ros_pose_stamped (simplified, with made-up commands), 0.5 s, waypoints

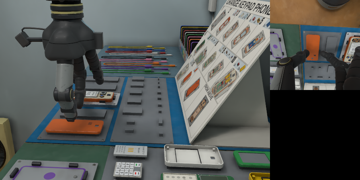R 701 -251 57, 0 1 -100, -1 100 1, 36, tips 0 -31 176, 30 125 157, 0 28 178, -30 125 157. Camera 866 -776 293, -7 93 -35, 100 7 0
pose: {position: {x: 0.7006, y: -0.2508, z: 0.0575}, orientation: {x: -0.003, y: 1.000, z: 0.003, w: 0.000}}
gripper: {position: 0.0357}
thumb: {thumb_x: 0.0000, thumb_y: -0.0306, thumb_z: 0.1758}
index: {index_x: 0.0303, index_y: 0.1247, index_z: 0.1569}
middle: {middle_x: 0.0000, middle_y: 0.0285, middle_z: 0.1781}
ring: {ring_x: -0.0303, ring_y: 0.1246, ring_z: 0.1569}

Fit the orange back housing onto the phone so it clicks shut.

pose: {position: {x: 0.7009, y: -0.2569, z: 0.0577}, orientation: {x: -0.003, y: 1.000, z: 0.001, w: 0.000}}
gripper: {position: 0.0360}
thumb: {thumb_x: 0.0000, thumb_y: -0.0309, thumb_z: 0.1758}
index: {index_x: 0.0303, index_y: 0.1251, index_z: 0.1571}
middle: {middle_x: 0.0000, middle_y: 0.0289, middle_z: 0.1781}
ring: {ring_x: -0.0303, ring_y: 0.1249, ring_z: 0.1566}
